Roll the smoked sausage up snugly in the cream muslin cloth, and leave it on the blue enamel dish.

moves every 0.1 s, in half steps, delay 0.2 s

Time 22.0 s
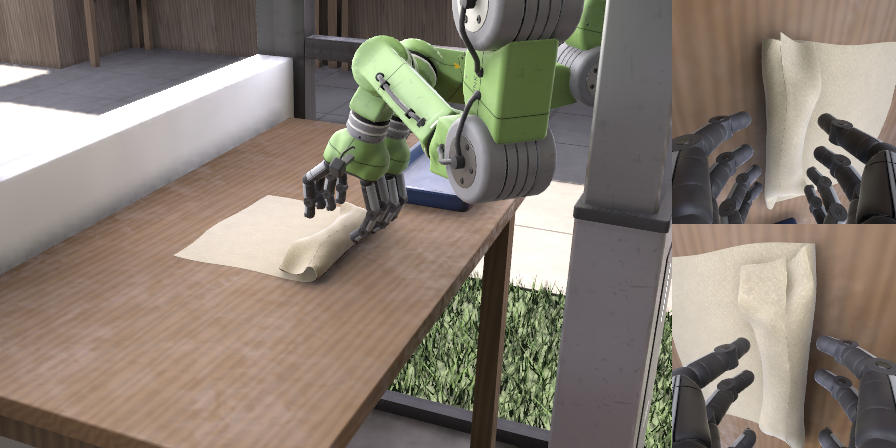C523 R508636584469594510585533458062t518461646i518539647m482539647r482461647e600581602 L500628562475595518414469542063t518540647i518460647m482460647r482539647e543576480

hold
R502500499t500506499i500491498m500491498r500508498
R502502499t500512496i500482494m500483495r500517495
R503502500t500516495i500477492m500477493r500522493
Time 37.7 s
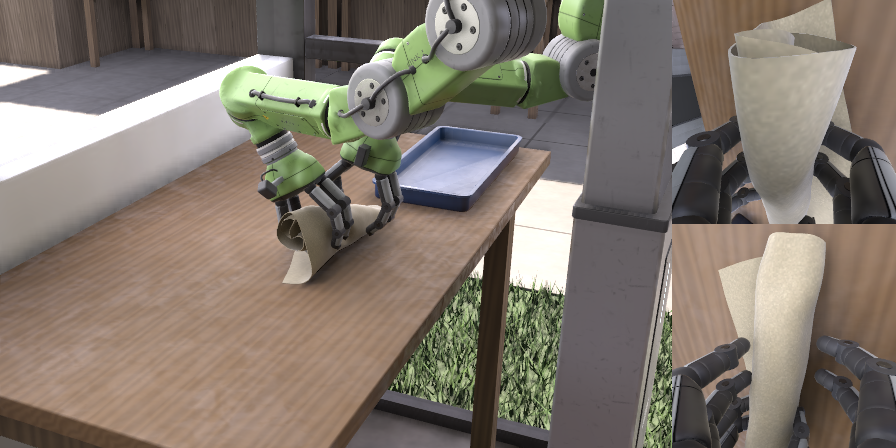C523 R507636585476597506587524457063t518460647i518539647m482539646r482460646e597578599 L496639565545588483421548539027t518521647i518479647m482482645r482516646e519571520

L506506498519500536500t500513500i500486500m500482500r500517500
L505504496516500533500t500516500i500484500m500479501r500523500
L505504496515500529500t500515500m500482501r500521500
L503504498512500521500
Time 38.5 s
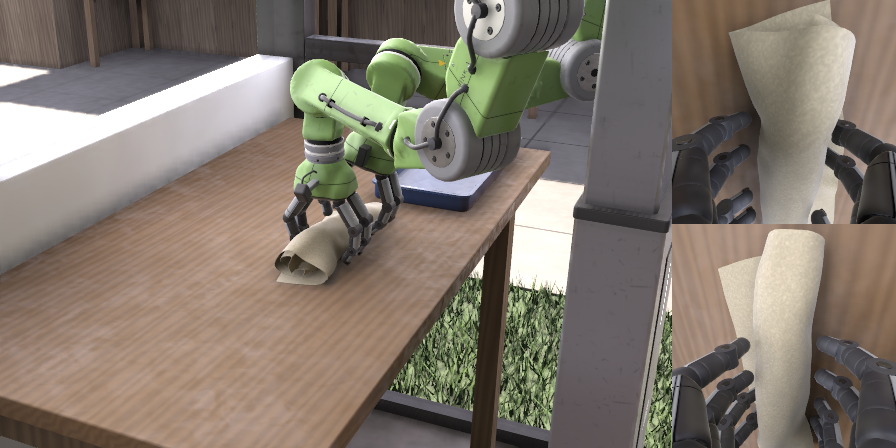C523 R507636585476597507587525457063t518460647i518539647m482539646r482460646e597578599 L496641565503600505410500544066t518542647i518460647m482458647r482543646e538576499

L503496498508500517500t500496500i500506500m500506500r500495500
L504492499508500517500t500499500i500500499m500501500r500499500
L505492496508500514500i500499500
L505490496507500512500t500502500
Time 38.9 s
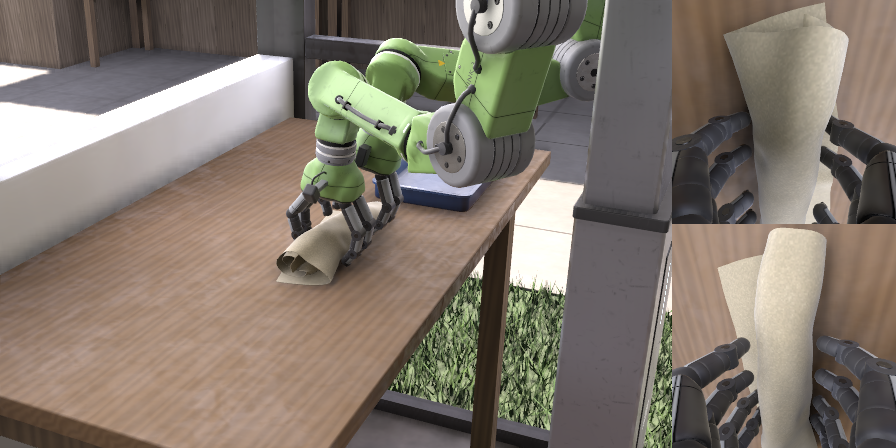C523 R507636585476597507587525458063t518460647i518539647m482539646r482460646e597578599 L496641565492599510411488544063t518540647i518461647m482460647r482540647e541576493

L504492499505500509500t500501500
L503494500
hold
L500500500
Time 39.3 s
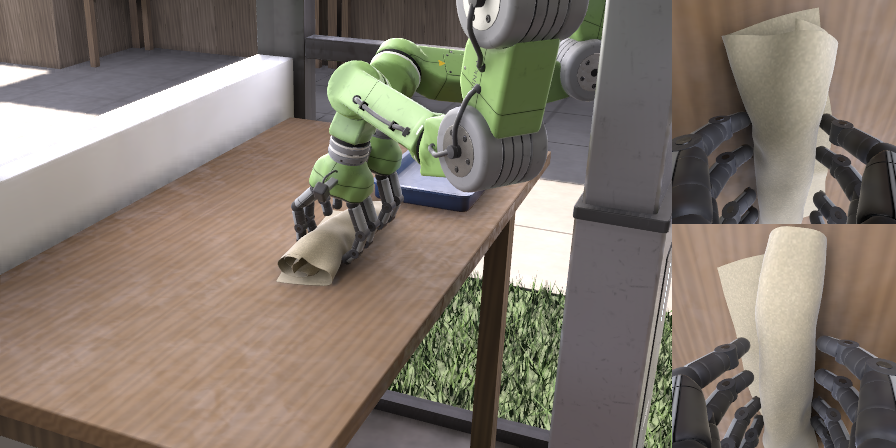C523 R507636585476597507587525458063t518460647i518539647m482539646r482460646e597578599 L497639565482597514412478543064t518540647i518460647m482460647r482539647e542575487

hold
hold
R500506500502500506500 L500496497501500502500
R499512498504500512500t500503500i500497500m500497500r500503500 L502494496502500503500
R499514498506500513500t500508500i500492500m500492500r500508500 L503494495502500503500
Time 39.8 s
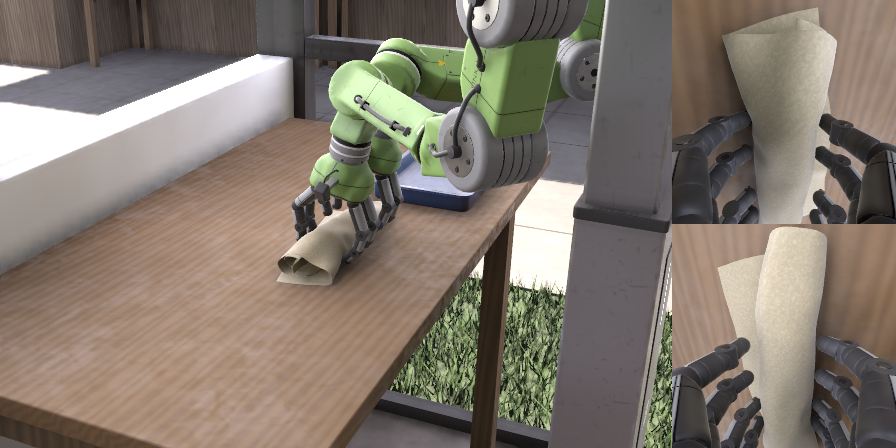C523 R507636585476597507587525458063t518460647i518539647m482539646r482460646e597578599 L497639565482597515412478543064t518540647i518460647m482460647r482540647e542575487

R499512498506500511500t500512500i500488500m500488500r500512500 L503492495502500503500
R502508499503500507500t500512500i500488500m500488500r500512500 L502492493502500503500
Rt500511500i500488500m500489500r500512500 L501494494504500505500
Rt500505499i500492499m500493499r500509499 L502494496
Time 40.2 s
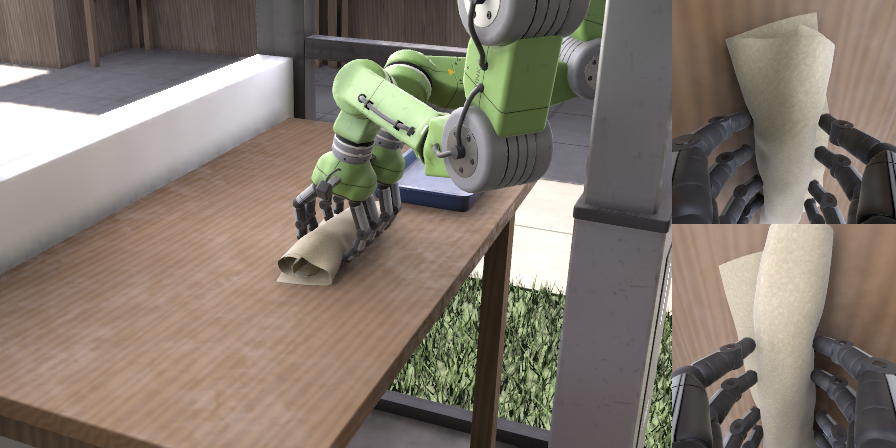C523 R506639585468594510585533459049t518468647i518533647m482533646r482467646e599578601 L497637564480597516413475542064t518540647i518460647m482460647r482540647e543575485

R502504499t500512496i500482495m500484495r500518495 L502494496502500503500
R503504498t500518494i500475492m500476492r500525492 L499492496502500506500
R504504499498500497500m500477493 L501492494
R501502502494500489500 L501494494504500505500
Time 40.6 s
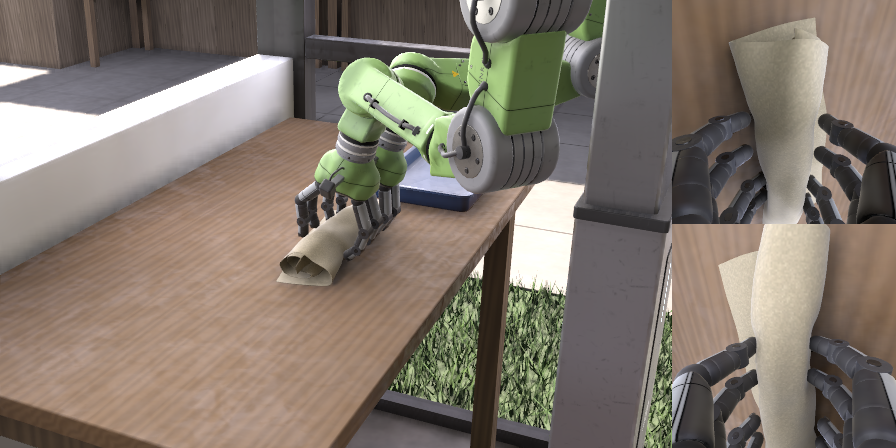C523 R506639585466594511584535459044t518470647i518531647m482530647r482468647e600578602 L497636563477596518414472542064t518540647i518460647m482460647r482540647e544574482

R500500503490500478500 L499496496505502506500
R497500502483500463500 L498502497504502505500
R494498502477500449500 L496506498504500505500
R493500503474500442500 L494508499
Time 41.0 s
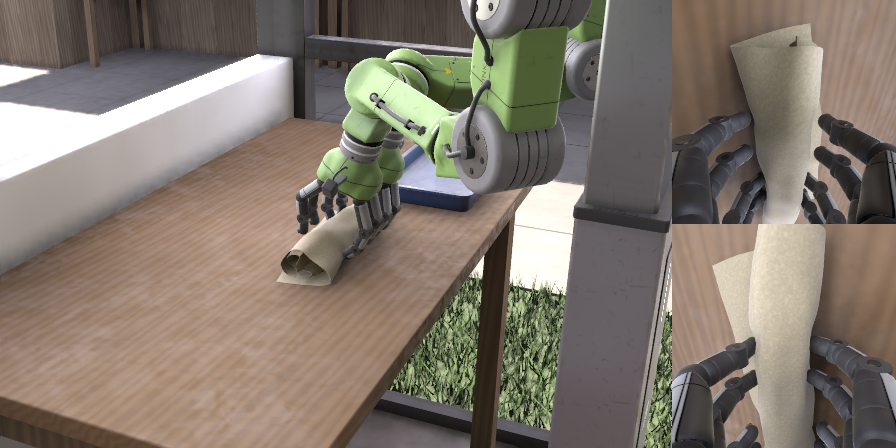C523 R507639585473596507586527457044t519471647i518530647m482530647r482469647e598578599 L497635562474594521415467542064t518540647i518460647m482460647r482540647e545573479

R491500505470500437500 L494506499502500503500
R491500505468500434500r500523494 L496506501504500505500
R493500503469500435500 L497508500
R494498502471500441500t500517495 L497508500502500503500
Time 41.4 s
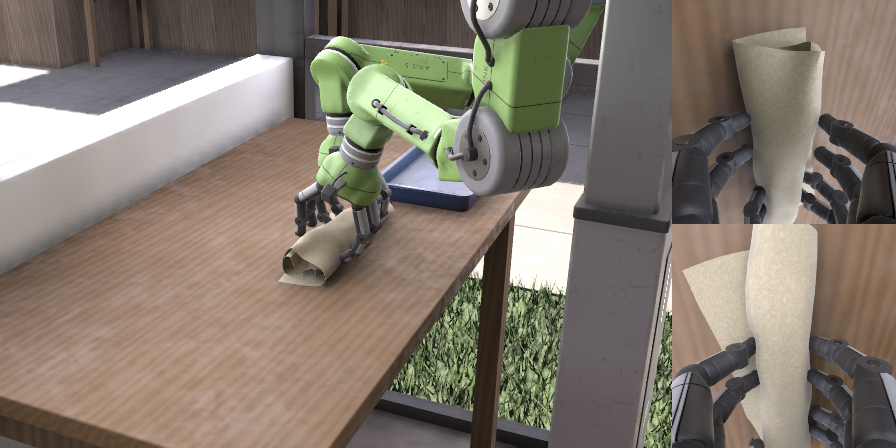C523 R506639585514598487588481456043t519471647i518530647m482531647r482470646e574578594 L496636562471593523416464541064t518540647i518460647m482460647r482540647e546573478

R496494501473500447500 L497506500502500503500t500497500i500503500m500503500r500497500
R498494501480500459500 L500506500502502503500t500491500i500508500m500508500r500492500
R500494500486500473500 L500506500502502503500t500488500i500512500m500512500r500488500
R502494499493498488500e461476508 L502504499t500488500i500512500m500512500r500488500e500502497
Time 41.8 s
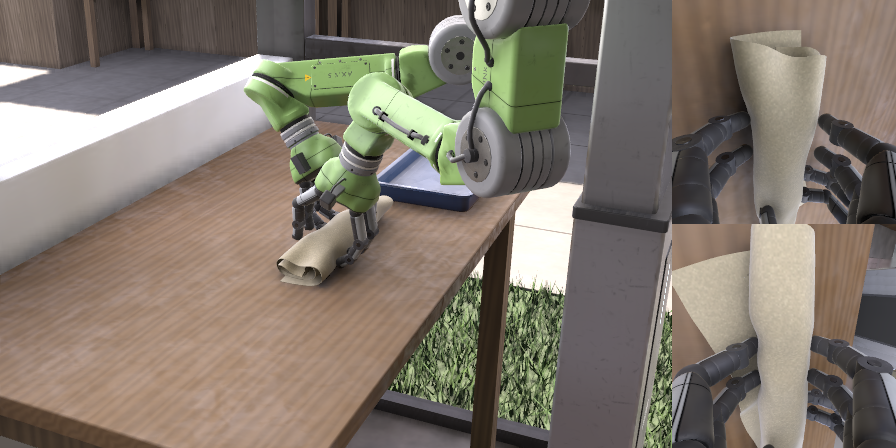C523 R505638585555577467569436466043t519472647i518531647m482530647r482470647e545569598 L495638562469592524417461540063t518539647i518460647m482461647r482539647e546573477

Re488488502 L503500498i500512500m500512500r500489500e500498497
R503498500500500500500 L504498499t500494500i500506500m500506500r500495500
Ri500477493 L504500499t500495499i500501499m500500499r500495500
R503496500t500510497i500484496m500486496r500516496 Lt500493498i500510497m500510497r500491497
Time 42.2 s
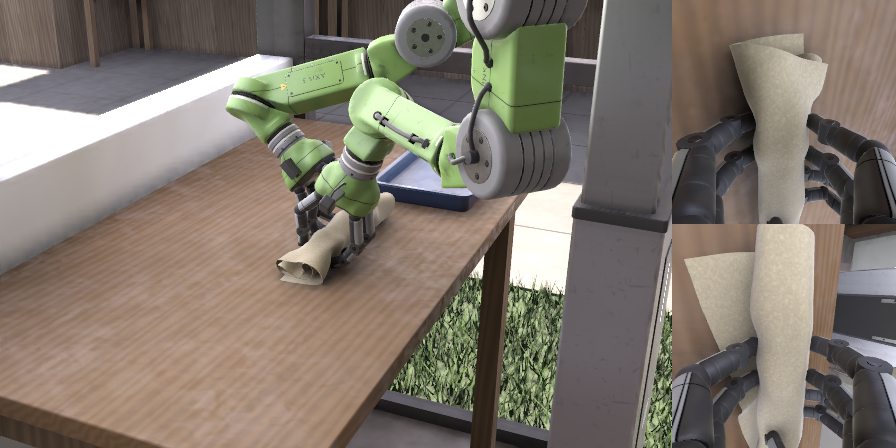C523 R505637585564567463560426470043t519471647i518530647m482529647r482469647e535564599 L495639562468591525418460541040t518527647i518471647m482469647r482527647e546573476

R504494499500498503500t500497499i500499499m500501499r500502499 L500500500499498498500t500489496i500518494m500517495r500484495
R498484501502498509500t500489500i500509500m500511500r500492500 L500500500494498489500t500491497i500516496m500516496r500487496
R493474503508500517500t500488500i500512500m500514500r500491500 L498498501488500479500t500490497i500518495m500517496r500486496
R494476502513500526500t500490500r500491499 L497498502481500464500t500491498i500515497m500515497r500488497
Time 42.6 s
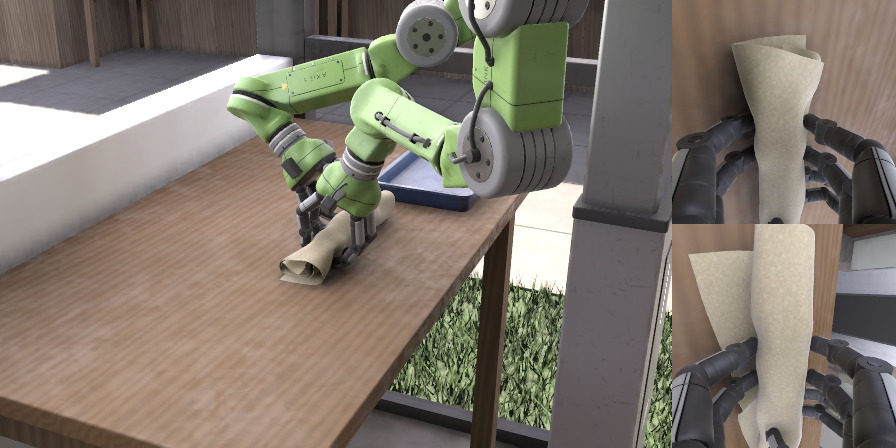C523 R506637585564567463560426470044t519470646i518530647m482528646r482467647e536564599 L495639562468591525418460540038t518524647i518471647m482469647r482525647e546573476

R500482497517498535500t500496500i500505500m500505500r500496500 L497498502476500450500t500490497i500516496m500517496r500486496
R504488489522498541500t500499500i500501500 L495500504470500440500t500488496i500518495m500518495r500483495
R503494482524498542500t500501500 L494500505468500434500t500486496i500520494m500520494r500481494
R503506475524498542500r500501500 L494502505466500432500t500485495i500522493m500522493r500479493
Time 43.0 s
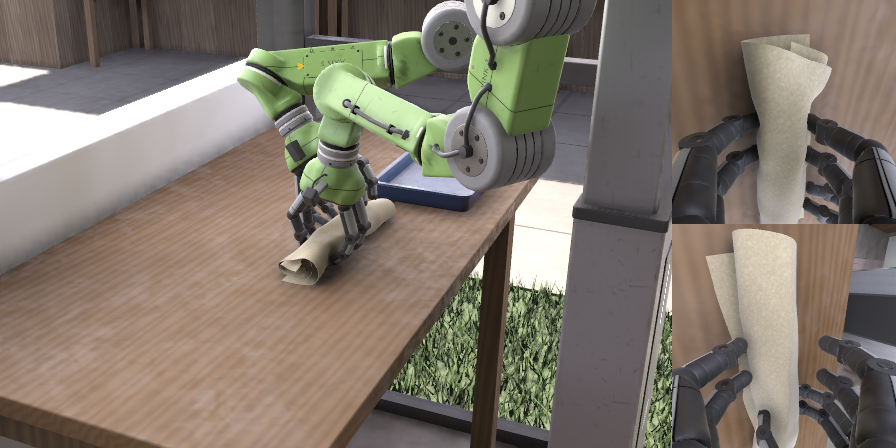C523 R504633585550581470573442464067t519458646i518541647m482541646r482458646e548566597 L495639561493599513411488544037t518525647i518472647m482471647r482526647e544575491

R503516472524500542500 L494502505466500435500t500484495i500523493m500523493r500478493
R501526469525500541500 L495498504468500438500
R499534467523500538500 L497496502471500444500t500485495
R499534473517500530500 L500496500478500456500
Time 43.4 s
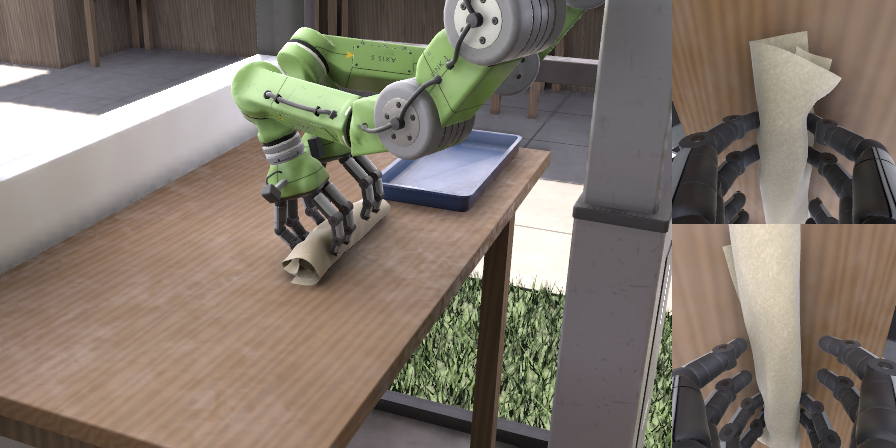C523 R503634581521597487587476457067t519459646i518541647m482541647r482459647e567575593 L494639562541591490418542540036t519524646i518473647m482471646r482525646e523573515

R498530481510500522500t500502500i500498500m500498500r500502500 L502496499483500470500
R500518490504500512500t500508500i500492500m500492500r500508500 L502496499492500483500
R502506496t500512500i500488500m500488500r500512500
R502500499t500512500i500488500m500488500r500512500
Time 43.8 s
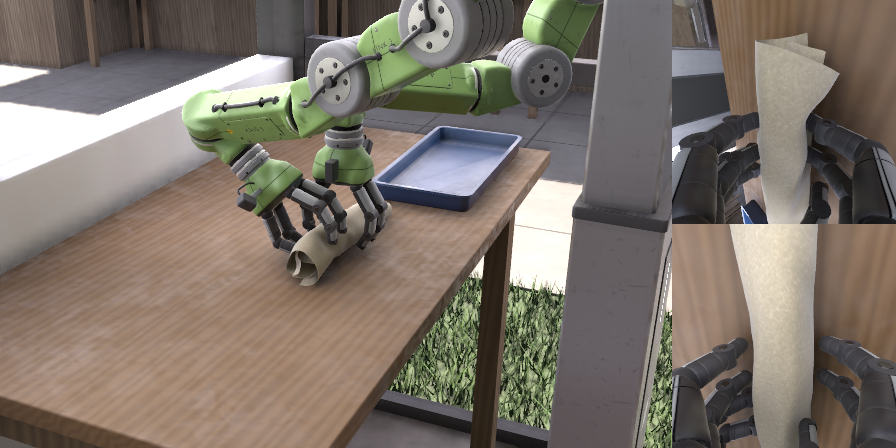C523 R502641576498600501590502456066t519459646i518541647m482541647r482459647e578579594 L494638562569568476438573530035t519524646i518473647m482471647r482525647e504564531

Rt500512500i500488500m500488500r500512500
Rt500503499i500495499m500496499r500504499
Rt500508498i500487497m500488497r500512497
Rt500513496i500480494m500480494r500519494
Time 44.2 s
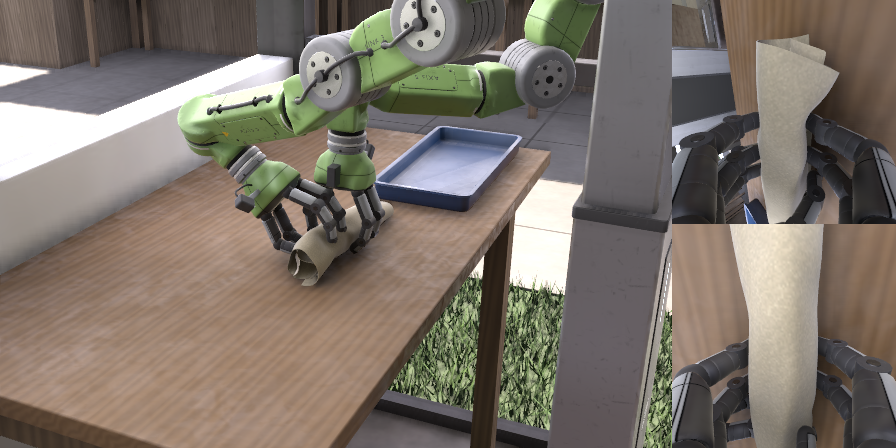C523 R502642576497600501590503456038t519473646i518528647m482528647r482472647e579580594 L494638562571566475440575529035t519524646i518473647m482471647r482526647e503564532

Rt500514496i500479493m500479494r500520494 L503498500
hold
R502496499501500502500t500513496m500482494
Rt500513496i500481494
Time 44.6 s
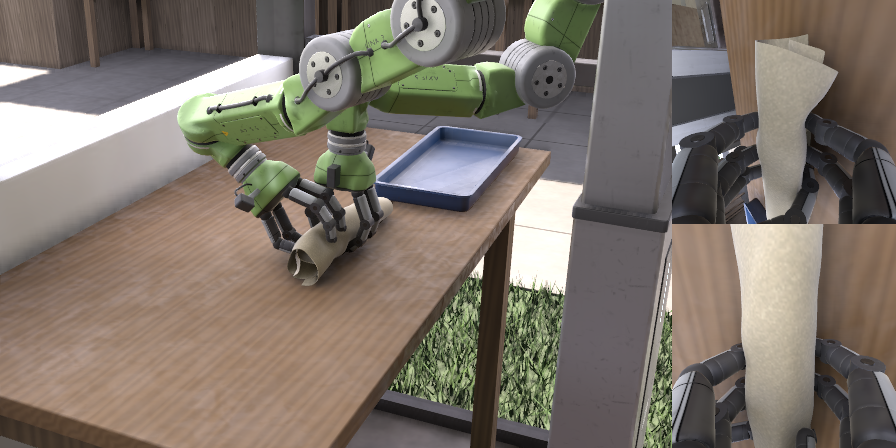C523 R502642576497600501590503456029t519477646i518523646m482522645r482481645e579580594 L494637562570567476440574529035t519524646i518473647m482471647r482525647e503564532

Rr500515495
L502500499
Li500523492
Rt500513496
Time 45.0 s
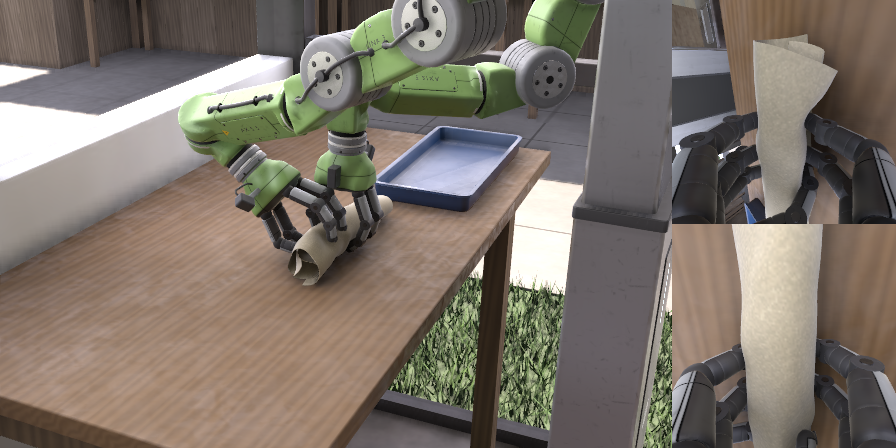C523 R502642576497600501590503456028t519478645i518522646m482521645r482482645e579580594 L494637562570567476440574530035t519524646i518473647m482470647r482525646e503564532

R499494498
Rt500512497r500514495
Ri500482494m500484495r500513495
hold
Rt500511497i500484495m500485495r500512496
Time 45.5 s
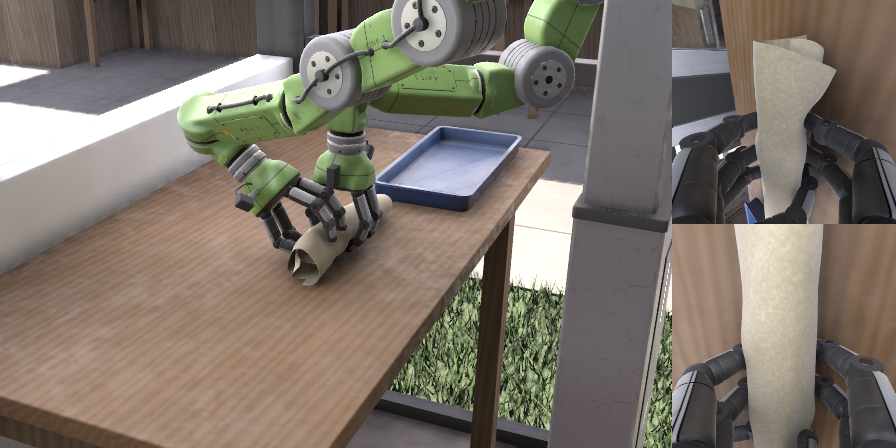C523 R502642576497600502590503456027t519479646i518522646m482521645r482483645e578580594 L494637562570567476440574530035t519524646i518473647m482470647r482525646e503564532

Rt500510497i500485496m500487496r500510497
Rt500508498i500487497m500488497r500508498 Lt500487496i500520493m500521494r500481494
Ri500488497m500489497r500507498 L506498498t500499499i500508497m500509498r500494498
R502496499t500507498i500489497m500490497r500506498 L502492496498500501500t500512501i500492500m500494500r500510501
Rt500506499i500491498m500492498r500505499e500502500 L495482497501500504500t499518500i500485500m500487500r500517500e500478497
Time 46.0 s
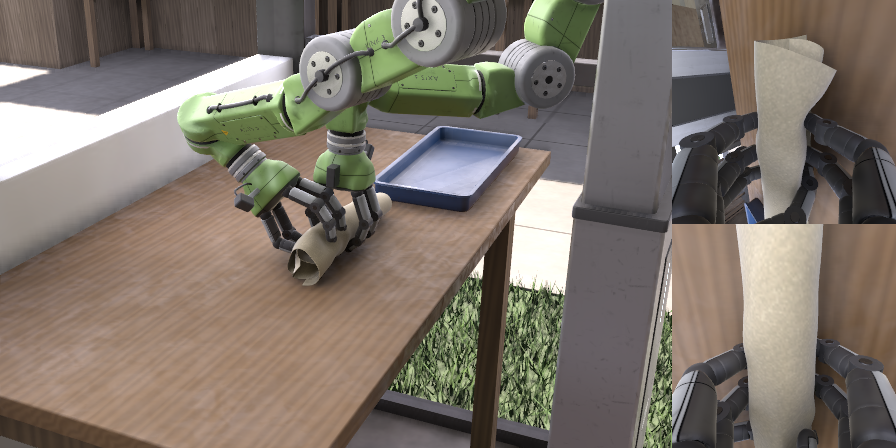C523 R502642576497600501590503456027t519479646i518522646m482521646r482482645e578580594 L494637562570567476440574530035t519524646i518473647m482470647r482525646e503564532

Rt500504499i500492498m500495498r500503499e500504500 L485474491505502509500t499518500i500482500m500485500r500518500e502468493
Ri500495499m500497500r500501500e500504500 L478472482506502513500t500509500i500489500m500491500r500511500e511472481
R503494500t500503500i500496499m500498500r500499500 L471470470506502521500t500502500i500496500r500504500
R503482500t500502500m500499500 L461460457510504528500
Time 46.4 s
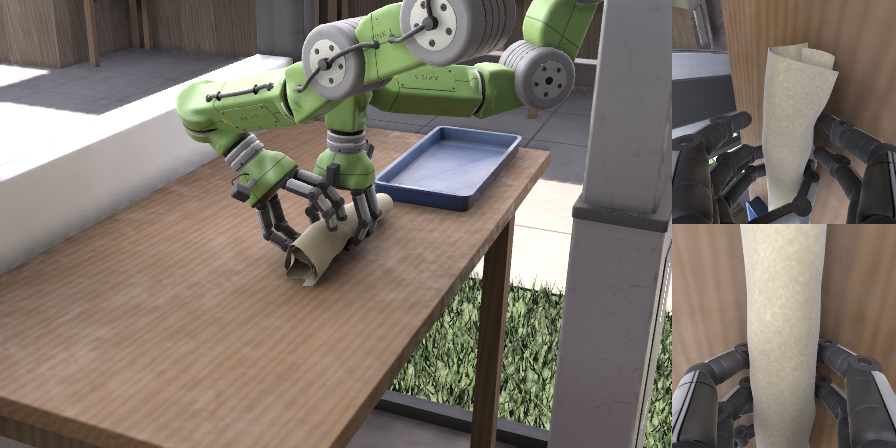C523 R502642576497600501590504456026t519480646i518521646m482519646r482483645e578580594 L491633561567571477436570531068t518542646i518459647m482458647r482541647e504560530

R502464506499500496500i500497500 L452452449513504536500
R500444516497500493500i500497499e490498497 L449446449515504544500e559478443
R498430527496500488500t500502500m500499500r500499501 L450446450516502549500
R496426539493500485500i500497499e479494496 L451446455517502550500e572508445
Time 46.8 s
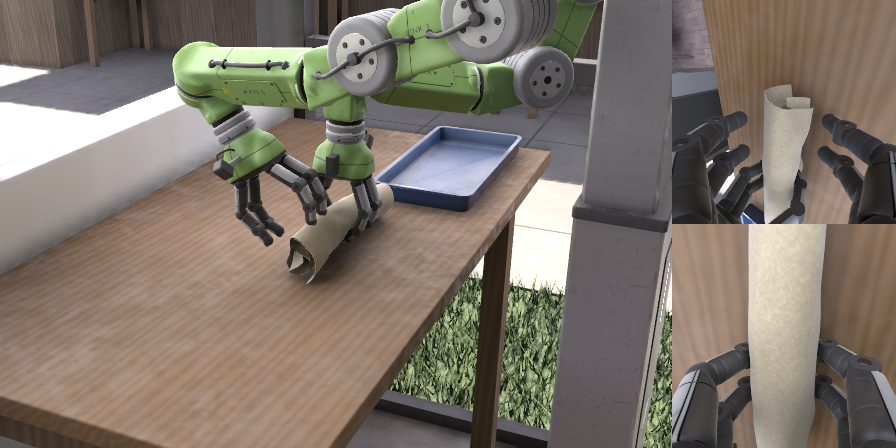C523 R502637577498600501590502456027t519479647i518522647m482520646r482482646e578580594 L481625552547586483422550538070t518543647i518457647m482457647r482543647e512556521

R495434558492500481500e478498497 L458452460515502544500e563518454
R492450580491500476500 L469464468510502535500
R489464596490498475500 L479478481505502522500
R491474604490498478500 L491490492502502509500
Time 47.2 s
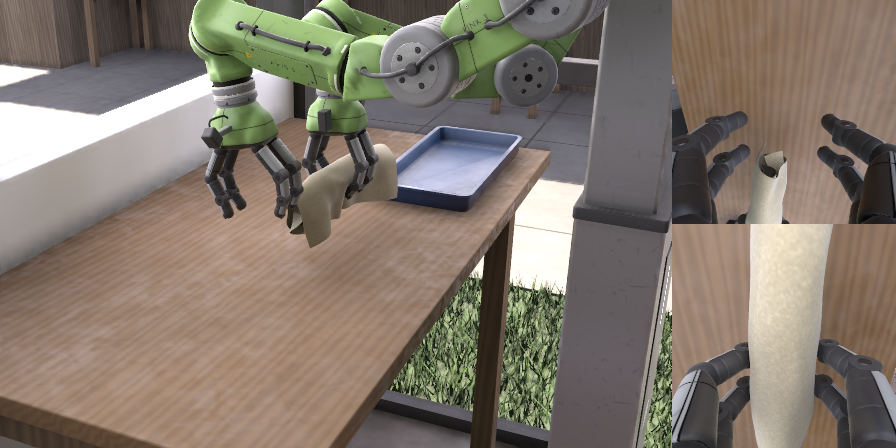C523 R501622587509599495589490456027t519479647i518522647m482520647r482480647e572579594 L470614543515599495411515543070t518543647i518457647m482457647r482543647e527556509

R499482608491498479500
R508486609494498479500
R521488606495500484500
R534490603
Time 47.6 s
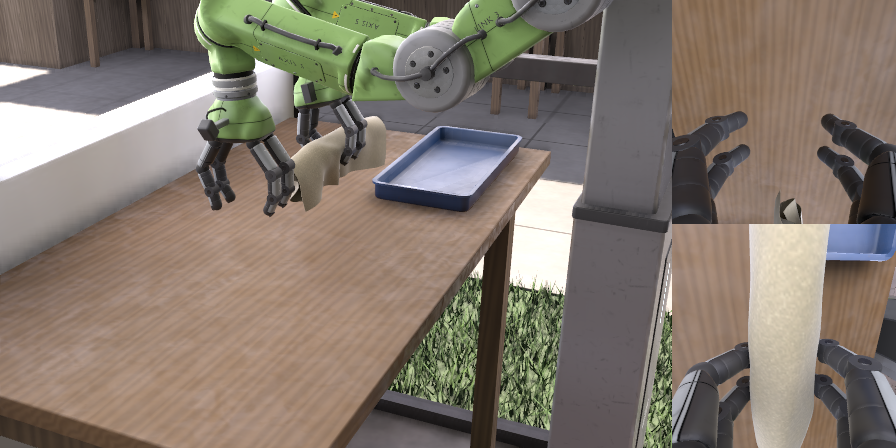C523 R500618610526596487587471459027t519479647i518522647m482520647r482480647e560566598 L468612541508600496411509544070t518543647i518457647m482457647r482543647e531557507

R544492600
R555496594
R564498587
R572500583
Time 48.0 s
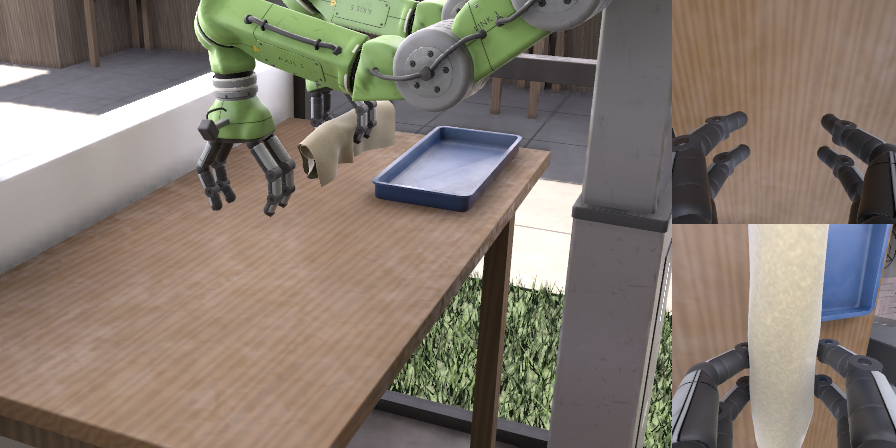C523 R507616632530594484585466459027t519479647i518522647m482520647r482480647e556559605 L468612541508600496411509544070t518543647i518457647m482457647r482543647e531557507

R578500578
R585502571503498498500
R588502565
R590502561502498499500
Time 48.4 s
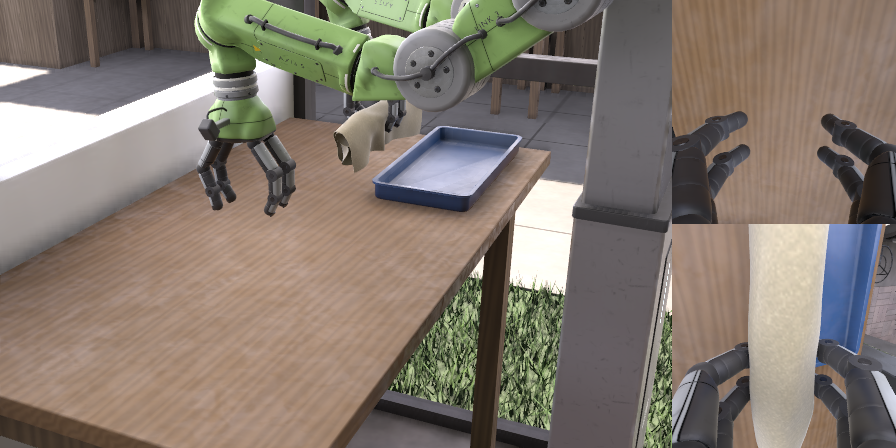C523 R523616650530594484585466459027t519479647i518522647m482520647r482480647e561558608 L468612541508600496411509544070t518543647i518457647m482457647r482543647e531557507

R592502557
R591502556502498499500
R581502550
R561500538
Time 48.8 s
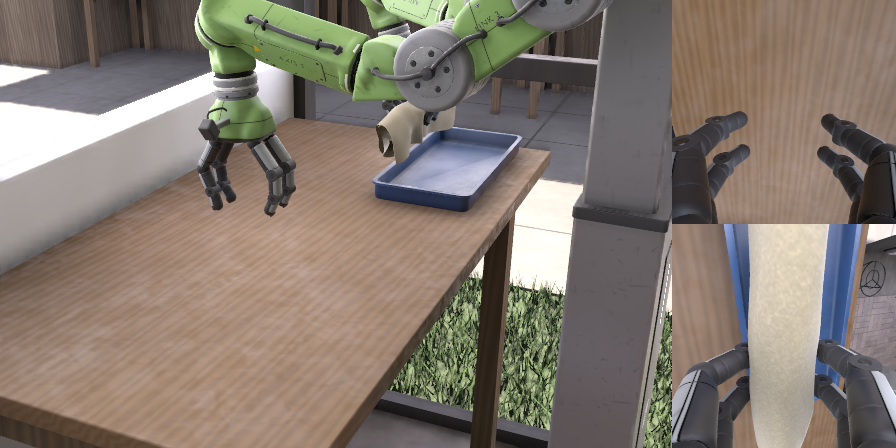C523 R542617663530594485585466460027t519479647i518522647m482520647r482480647e566557609 L468612541508600496411509544070t518543647i518457647m482457647r482543647e531557507

R537498521
R516498508
R506498501
hold
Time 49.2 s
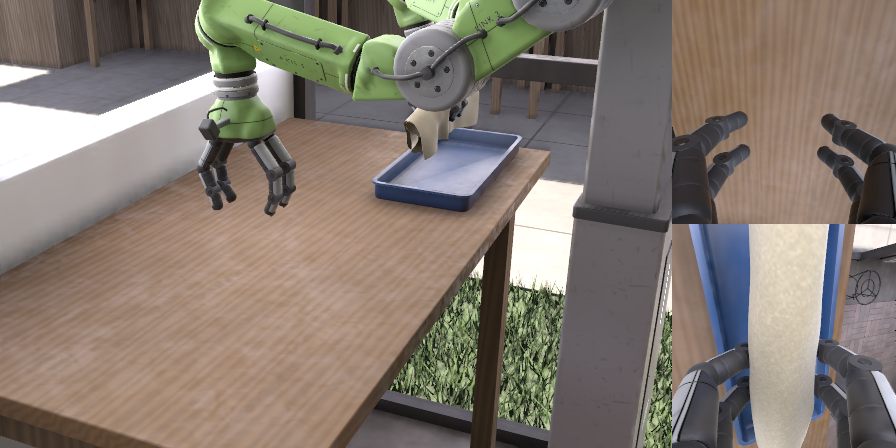C523 R553618670530594485585466460027t519479647i518522647m482520647r482480647e568558611 L468612541508600496411509544070t518543647i518457647m482457647r482543647e531557507

hold
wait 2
R500500497
hold
hold
